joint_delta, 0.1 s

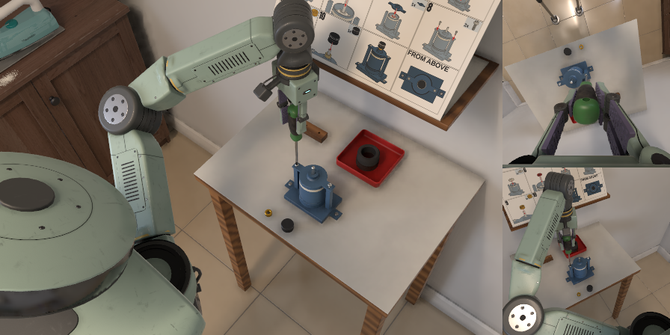R joints -59 112 62 96 64 114 150, 662 48 274, 0 1 -100, 31 95 1, 31. Torso joints 597. Base. Camera 140 -396 1064, 38 45 -81, 66 -74 -10

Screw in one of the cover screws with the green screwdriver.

R499499499501501499501469 B500500500
